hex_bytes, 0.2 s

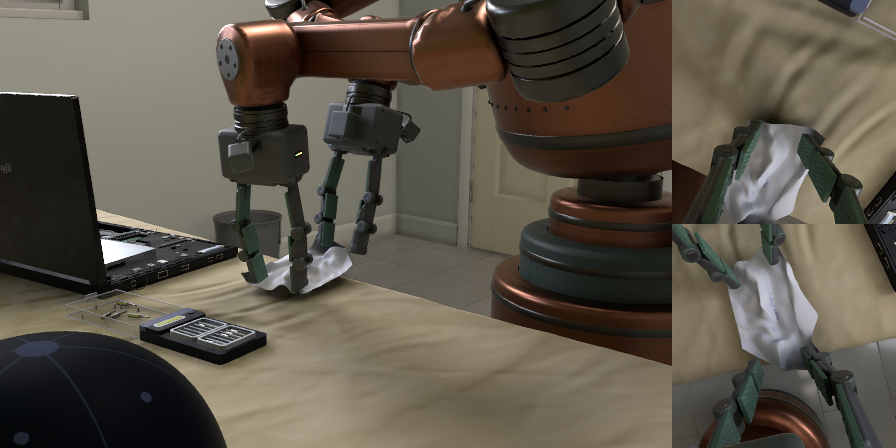R 8 244 1033, -19 96 -22, -74 1 67, 55. L -77 264 927, 6 99 11, -88 0 47, 57. Camera 815, 0 22 98, 100 0 0

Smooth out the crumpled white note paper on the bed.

82580F74583E8947758BD7297EB72082F77F94F8DB
